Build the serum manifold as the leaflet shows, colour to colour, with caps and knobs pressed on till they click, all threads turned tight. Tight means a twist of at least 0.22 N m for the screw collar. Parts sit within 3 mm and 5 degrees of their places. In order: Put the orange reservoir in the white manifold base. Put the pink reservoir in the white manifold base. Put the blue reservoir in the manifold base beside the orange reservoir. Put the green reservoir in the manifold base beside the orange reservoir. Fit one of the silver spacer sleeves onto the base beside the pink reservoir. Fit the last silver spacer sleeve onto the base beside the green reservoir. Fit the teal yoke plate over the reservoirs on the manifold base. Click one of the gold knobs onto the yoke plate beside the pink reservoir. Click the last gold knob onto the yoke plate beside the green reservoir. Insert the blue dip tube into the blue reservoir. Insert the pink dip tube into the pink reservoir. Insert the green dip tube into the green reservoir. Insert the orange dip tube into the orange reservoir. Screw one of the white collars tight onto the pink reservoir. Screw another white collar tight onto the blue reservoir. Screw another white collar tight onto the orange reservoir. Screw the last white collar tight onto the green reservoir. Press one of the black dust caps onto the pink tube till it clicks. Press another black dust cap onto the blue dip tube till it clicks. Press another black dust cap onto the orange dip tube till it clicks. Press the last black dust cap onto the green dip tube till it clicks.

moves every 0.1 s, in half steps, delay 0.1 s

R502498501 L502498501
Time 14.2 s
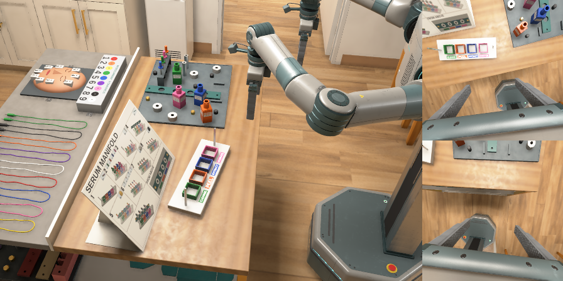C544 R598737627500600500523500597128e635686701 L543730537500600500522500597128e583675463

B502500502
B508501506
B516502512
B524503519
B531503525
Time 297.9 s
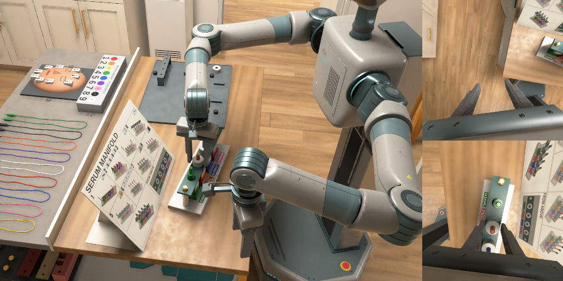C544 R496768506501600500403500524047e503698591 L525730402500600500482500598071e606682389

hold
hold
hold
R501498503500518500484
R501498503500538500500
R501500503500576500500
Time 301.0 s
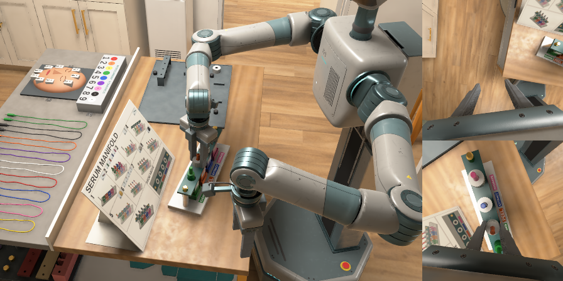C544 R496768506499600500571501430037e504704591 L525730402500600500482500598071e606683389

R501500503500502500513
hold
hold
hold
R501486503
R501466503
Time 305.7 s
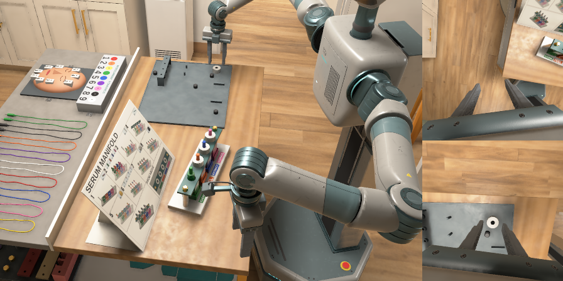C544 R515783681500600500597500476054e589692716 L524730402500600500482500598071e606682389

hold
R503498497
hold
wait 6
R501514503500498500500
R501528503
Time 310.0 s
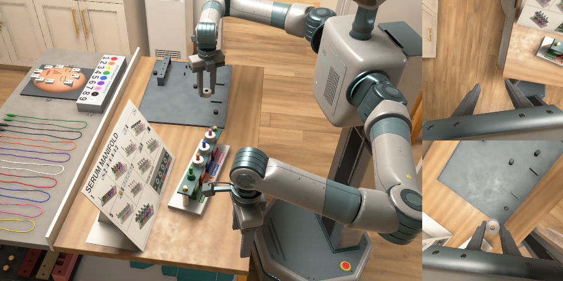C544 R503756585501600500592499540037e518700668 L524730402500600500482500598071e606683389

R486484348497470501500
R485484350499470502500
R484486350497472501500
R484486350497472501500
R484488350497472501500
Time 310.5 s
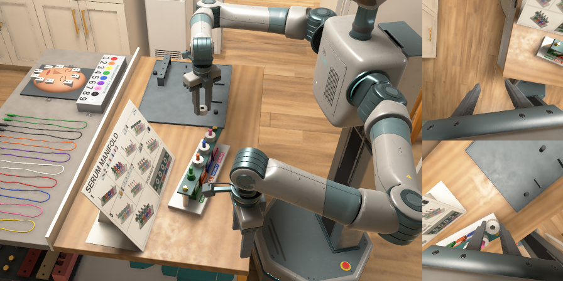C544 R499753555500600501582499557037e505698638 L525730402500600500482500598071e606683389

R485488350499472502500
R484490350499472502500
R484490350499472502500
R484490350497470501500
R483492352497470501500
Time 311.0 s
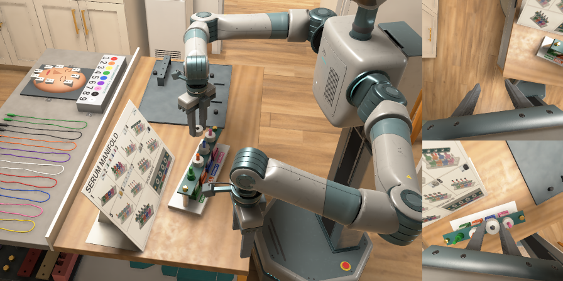C544 R495752524501600501569499572037e501696608 L525730402500600500482500598071e606682389

R484492356497472501500
R485494365497474501500
R487494391497478501500
R490496421497484503500
R493496456
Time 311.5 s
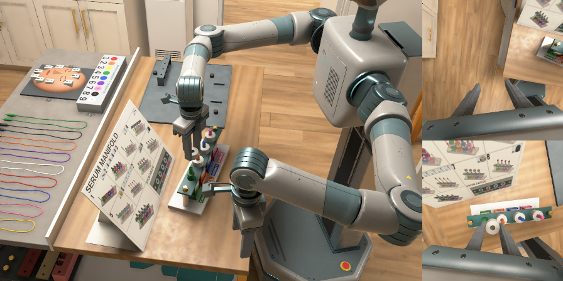C544 R491751496501600501555499584037e506693579 L525730402500600500482500598071e606682389

hold
hold
hold
hold
hold
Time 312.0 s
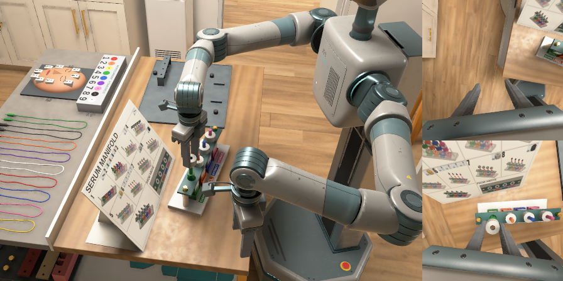C544 R490750490500600499552500586037e508692574 L524730402500600500482500598071e606682389

hold
hold
R503498505
hold
hold
hold
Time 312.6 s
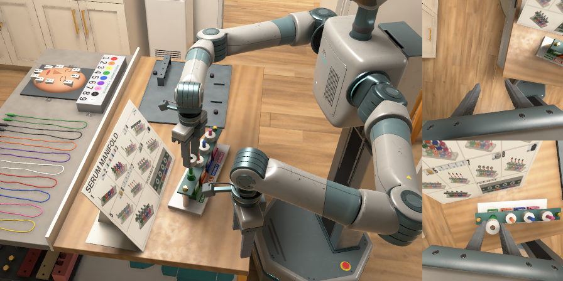C544 R490750490500600500552500586037e508692574 L525730402500600500482500598071e606682389

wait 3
R503512505
R503528505
R501548504
R501558504502500501500
R501556504
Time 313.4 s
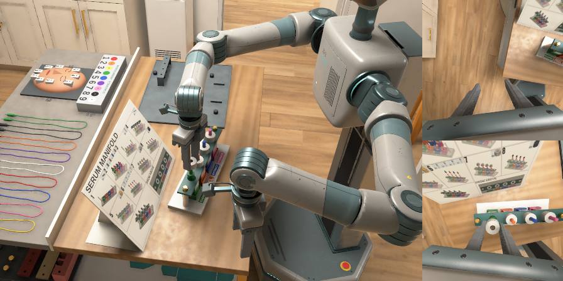C544 R490754491500600500551500586037e508695574 L525730402500600500482500598071e606682389

R503546505
R501528503
hold
hold
hold
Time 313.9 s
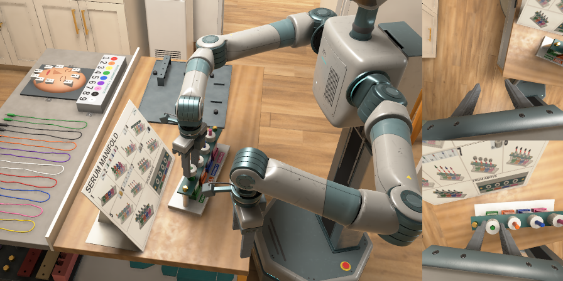C544 R490763491500600501552500586037e508699574 L525730402500600500482500598071e606682389

R503498503
hold
R503500503
R501504503
R501508503498500499500
R501510503
R501508503
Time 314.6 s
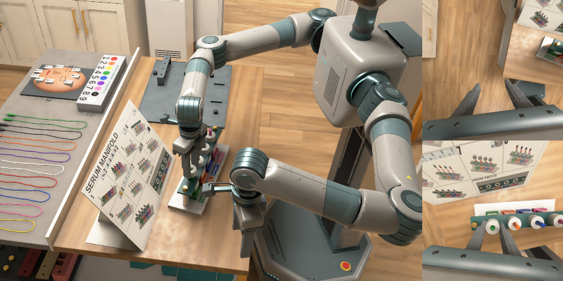C544 R490764491500600500551500586037e508700574 L525730402500600500482500598071e606682389

hold
hold
R503500503
hold
hold
R501502503
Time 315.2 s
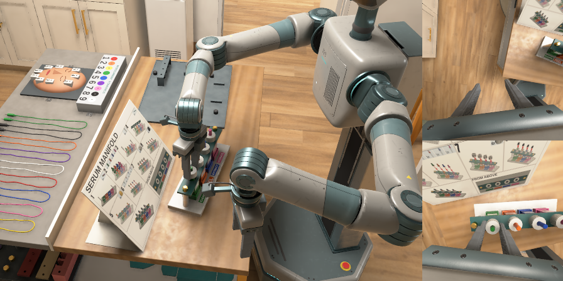C544 R490765491500600500551500586037e508701575 L525730402500600500482500598071e606682389

R501504503500502500500
R501504503500518500500
R501502503500538500500
R501500503500574500500
R501500504500606500500
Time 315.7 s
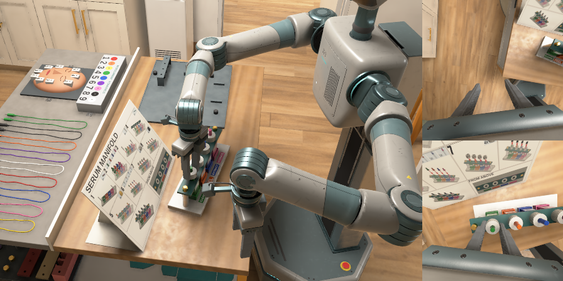C544 R490766491500600500558500582037e508701574 L525730402500600500482500598071e606682389

R501502504500628500500
R503502505500638500500
R503502505502640501500
R503502505502642501500
R503502503502642501500
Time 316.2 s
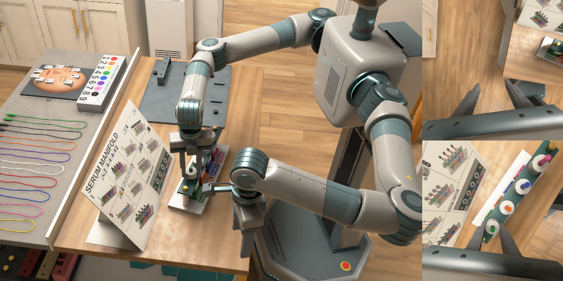C544 R490766491500600500600500505037e508703575 L525730402500600500482500598071e606682389

R503502505500644500500e505522491
R503502505500644500500
R503502505500642500500
R503502505500642500500
R503502503501642498500
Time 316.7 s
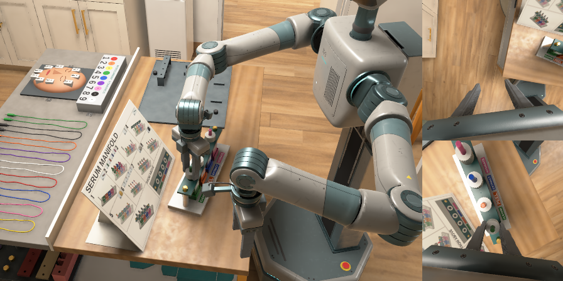C544 R490766491500600500560500420037e508705574 L525730402500600500482500598071e606682389

R503502503501644498500
R503502503501644498500
R503502503500642500500
R503502503500642500500
R503502503500642500500
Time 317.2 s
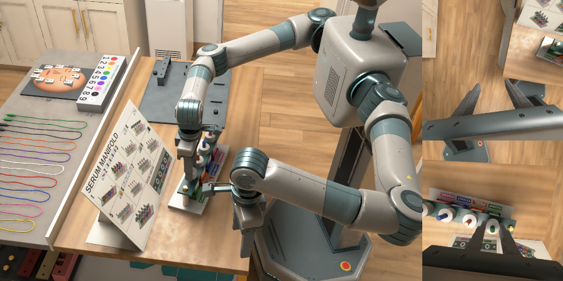C544 R490766491500600500467500406037e509708574 L525730402500600500482500598071e606682389

R503502503501644498500
R503502503501644498500e509524486
R504502501500636500500
R504500501500598500500
R504500501500556500500
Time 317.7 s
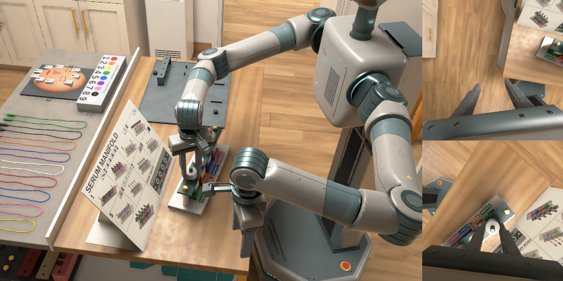C544 R490766491500600500406500465037e510711573 L525730402500600500482500598071e606682389

hold
hold
R503500503500502500500
hold
hold
R503500503500482500510
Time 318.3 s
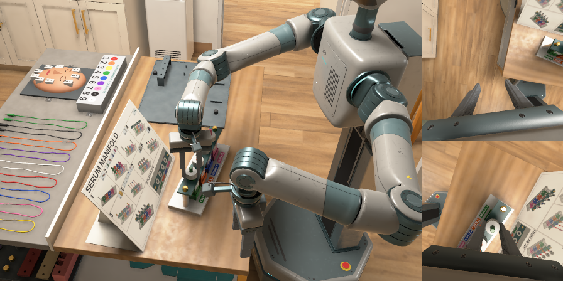C544 R490766491500600500401500489037e510713573 L525730402500600500482500598071e606682389

R503500503500460500500
R501500503500422500500
R501498503500390500500
R501496503500366500500
R501498503500356500500
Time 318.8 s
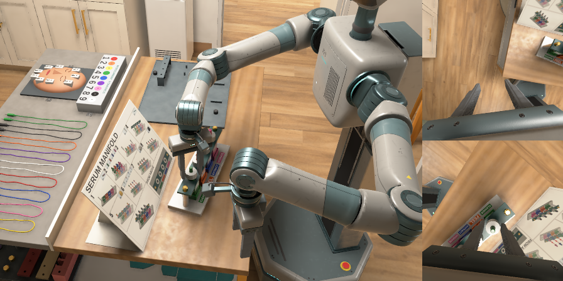C544 R490767491500600500410500457047e510711573 L525730402500600500482500598071e606682389

R502498501500352500500
R501498503500352500500
R501496503500352500500
R503498503498352499500
R503498503498350499500
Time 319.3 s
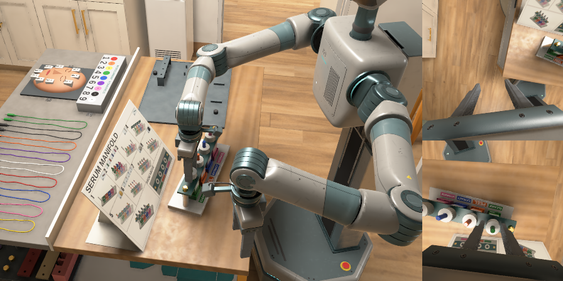C544 R490767491500600501487501401047e509707574 L525730402500600500482500598071e606682389

R503498503500350500500e501494498
R501498503500350500500
R501498503500352500500
R502496501500352500500
R501496503500352500500
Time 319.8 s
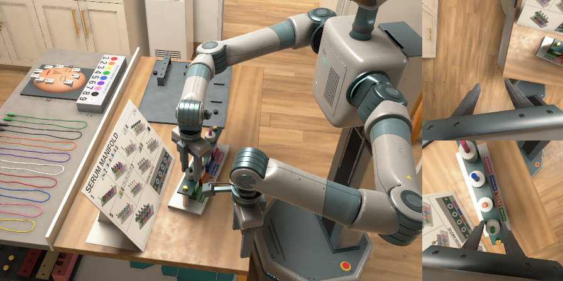C544 R490767491500600500571501430047e508705574 L525730402500600500482500598071e606683389

R503498503500352500500
R501498503500352500500
R501498503500352500500
R501498503500350500500
R503498503500350500500
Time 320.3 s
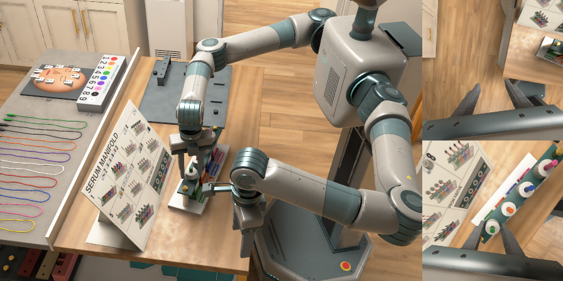C544 R490767491499600500595501533047e508702574 L525730402500600500482500598071e606682389

R503498503500350500500
R501496503500352500500
R501498503500352500500
R501498503501352498500
R501498503500350500500
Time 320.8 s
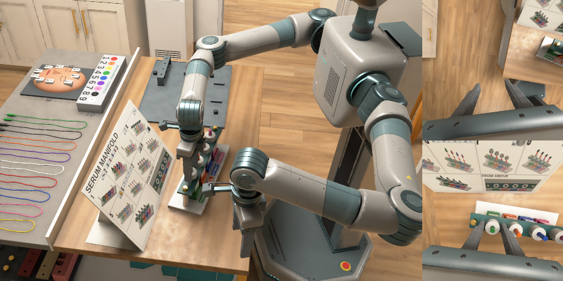C544 R490767491499600500522500598047e508700575 L525730402500600500482500598071e606683389

R501498503500350500500
R503498503500350500500
R503498503500352500500
R503498503500360500500
R501498503500396500500
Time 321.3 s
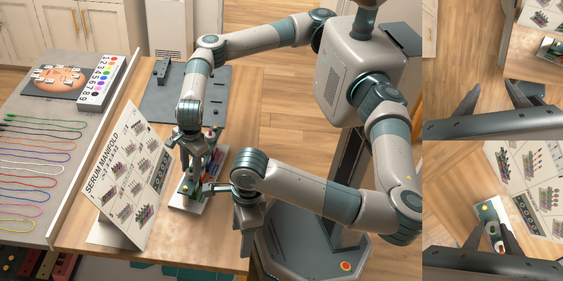C544 R490767491500600500428500569047e508699575 L525730402500600500482500598071e606683389

hold
hold
hold
hold
hold
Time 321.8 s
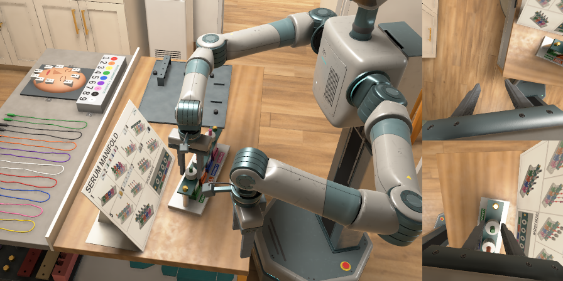C544 R490767491500600500405500531047e508698574 L525730402500600500482500598071e606683389

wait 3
R503498503500516500460e503510497
R503498503500538500460
R503498503500576500490
R503500503500610500490
R503500503500634500490
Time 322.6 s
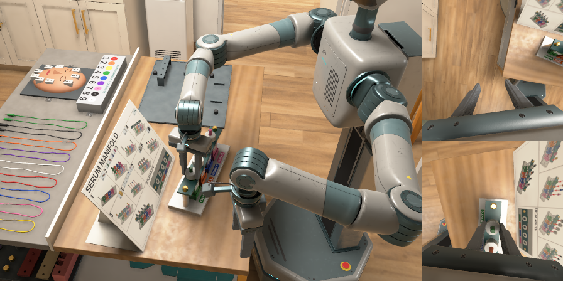C544 R490767491500600500409500541037e508699575 L524730402500600500482500598071e606682389

R501500503500644500500
R501500503500648500500
R501500503500648500500
R501500504500650500500
R501500504500650500500e503514497
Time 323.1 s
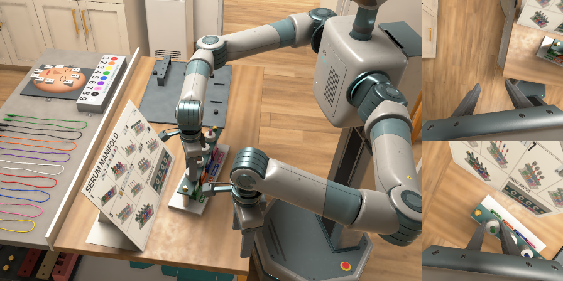C544 R490767490500600500486500599037e508700574 L525730402500600500482500598071e606682389

R501500504500650500500
R501500504500648500500
R501500504500648500500
R501500504502648501500
R501500504502650501500
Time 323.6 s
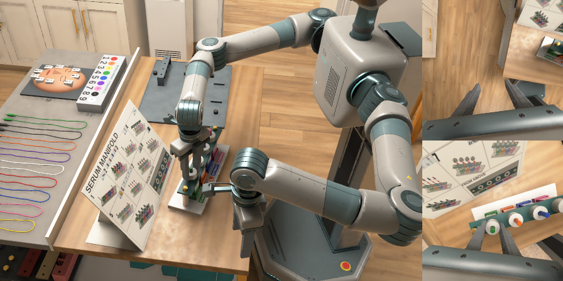C544 R490767490500600500577500564037e508702575 L525730402500600500482500598071e606682389

R503500505502650501500e506518489
R503500505502650501500
R503500505502650501500
R503500505502648501500
R503500505502648501500
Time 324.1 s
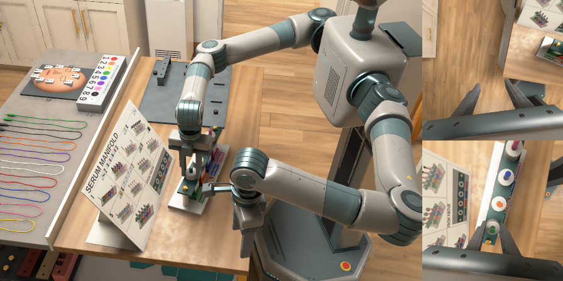C544 R490767490500600500595500468037e508705574 L525730402500600500482500598071e606682389

R503500505502648501500
R503500505502650501500
R503500505502650501500
R503500505503650499500
R503500505503648499500
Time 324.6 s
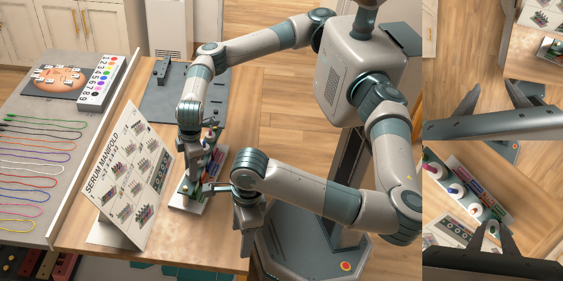C544 R490767491500600500522500402037e509707574 L525730402500600500482500598071e606682389

R503500505503648499500e509522486
R503500503502648501500
R503500503502650501500
R503500503502650501500
R503500503501642498500
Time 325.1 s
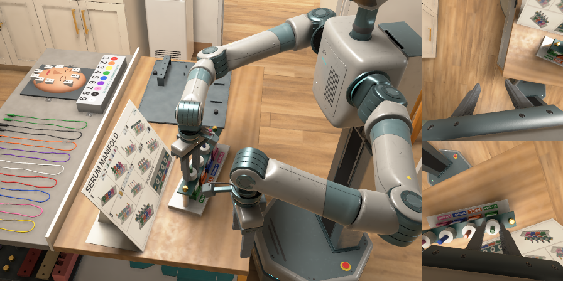C544 R490767491500600500429500430037e509711573 L525730402500600500482500598071e606683389

R503500503501604498500
R503500503500560500500
hold
hold
hold
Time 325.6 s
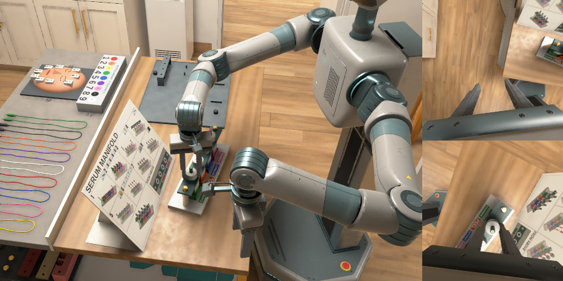C544 R490768491500600500401500488037e510713573 L524730402500600500482500598071e606683389

hold
hold
R503500505501482498510
R503500505501460498500
R501498503500422500500
R501494503500390500500
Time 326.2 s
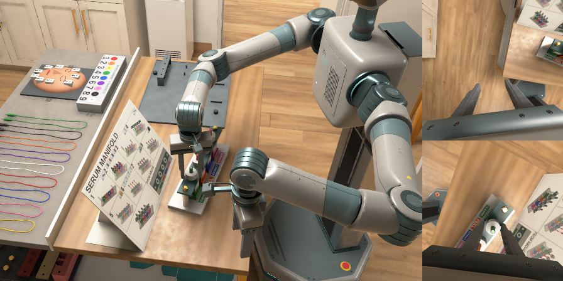C544 R490768491500600500402500482047e510713573 L525730402500600500482500598071e606683389

R502494501500366500500
R501496503500356500500
R501496503498352499500
R501496503498352499500
R501496503498352499500
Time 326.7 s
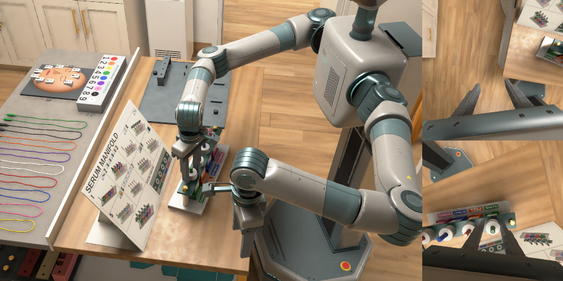C544 R490768491500600501449501414047e509709573 L525730402500600500482500598071e606683389

R503498503500352500500
R503498503500350500500
R504498501500350500500
R501498503498350499500e501496498
R501498503498352499500
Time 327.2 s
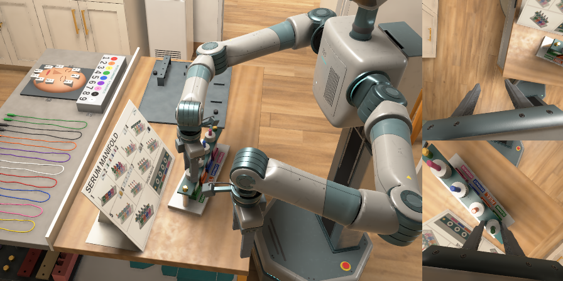C544 R490767491500600501537501407047e509705574 L525730402500600500482500598071e606683389

R501498503500352500500
R503498503500352500500
R503498503500350500500
R501498503500350500500
R501496503498352499500
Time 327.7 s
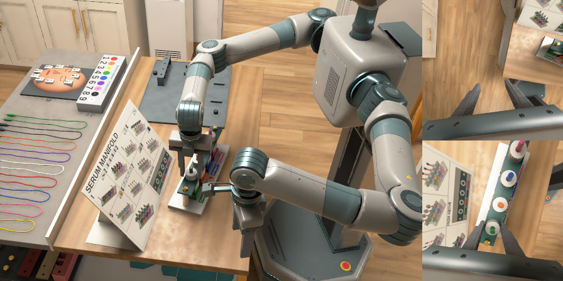C544 R490768491500600500600500493047e508704574 L525730402500600500482500598071e606682389

R501496503500352500500
R501498503500352500500
R501498503500350500500
R501498503500350500500
R501498503500352500500
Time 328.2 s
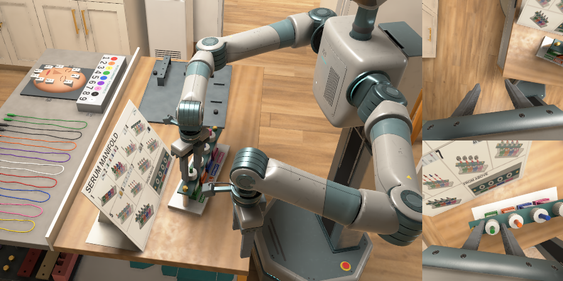C544 R490767491500600500558500581047e508701575 L525730402500600500482500598071e606682389

R503498503500352500500
R503498503500352500500
R503498503500350500500
R501498503500350500500
R501498503500352500500
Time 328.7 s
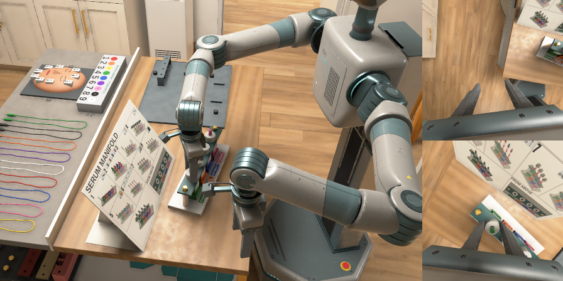C544 R490767491500600500462500592047e508700575 L525730402500600500482500598071e606682389

R501498503500360500500
R503498503500396500500
hold
hold
R501496503500492500500
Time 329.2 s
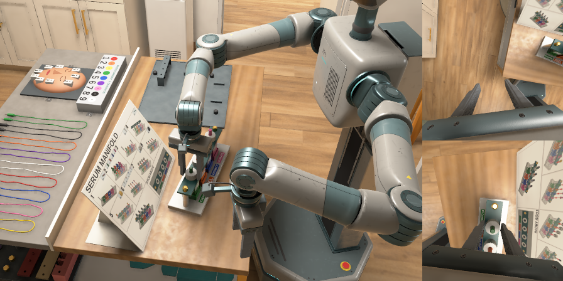C544 R490768491500600500406500534047e508699575 L525730402500600500482500598071e606682389

hold
hold
hold
R501498503500518500460e504514495
R501498503500540500460
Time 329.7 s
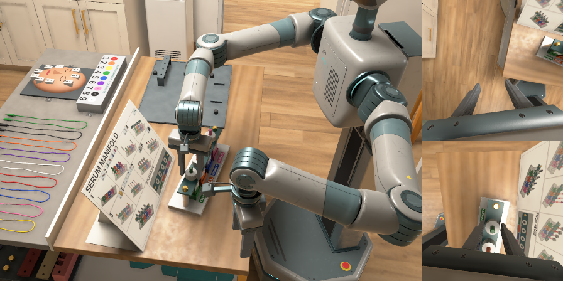C544 R490767491500600500405500530047e508699575 L525730402500600500482500598071e606682389

R503500503500578500463
R503502503500610500500
R503502503500632500500
R501502503500644500500
R501502503500648500500
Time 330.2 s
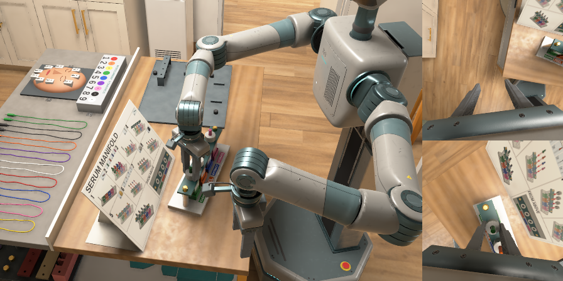C544 R490767491500600500440500580037e508700575 L525730402500600500482500598071e606682389

R501502503500648500500
R501502504500648500500
R501502504500650500500
R501502504500650500500
R501502504500650500500
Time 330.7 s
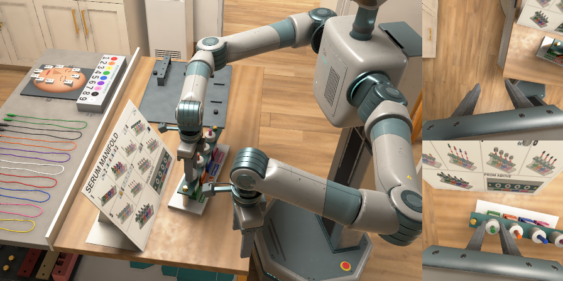C544 R490767490500600500536500593037e508701574 L525730402500600500482500598071e606682389

R501502504500648500500
R501502504500650500500
R501502504502650501500e506520494
R501502504502650501500
R503502505502648501500
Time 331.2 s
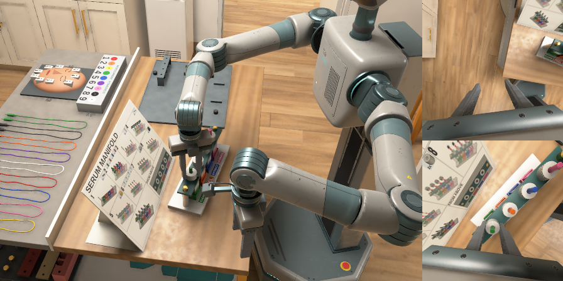C544 R490768490500600500596500528037e508703574 L525730402500600500482500598071e606682389

R503502505502648501500
R503502505502650501500
R503502505502650501500
R503502505502650501500
R503502505502648501500
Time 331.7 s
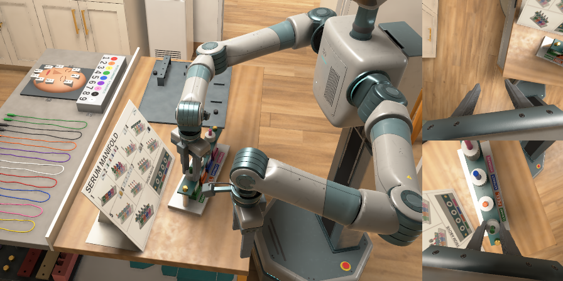C544 R490768490500600500567500426037e508706574 L525730402500600500482500598071e606682389

R503502505502648501500
R503502505502648501500
R503502505500650500500
R503502505501650498500
R503502505501650498500e508524490
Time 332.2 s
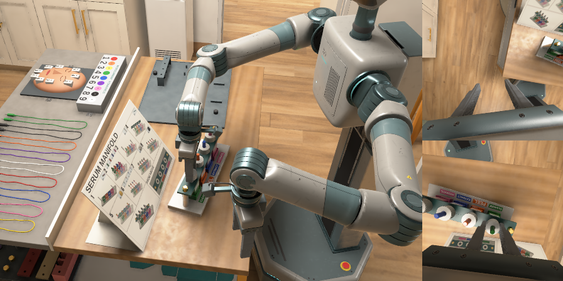C544 R490768490500600500472500404037e509708574 L525730402500600500482500598071e606682389

R503502505501650498500
R503502503503650499500
R503502503503642499500
R503502503501604498500
R503502503500560500500
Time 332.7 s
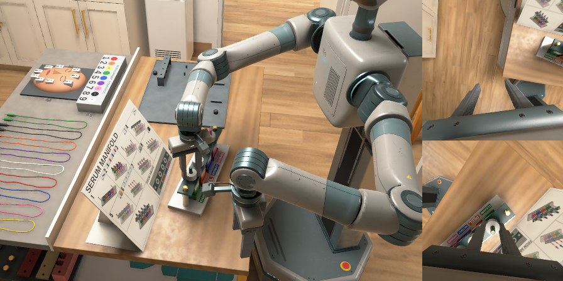C544 R490768491500600500404500472037e510712573 L525730402500600500482500598071e606682389

hold
hold
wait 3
R501498503500500500500
hold
hold
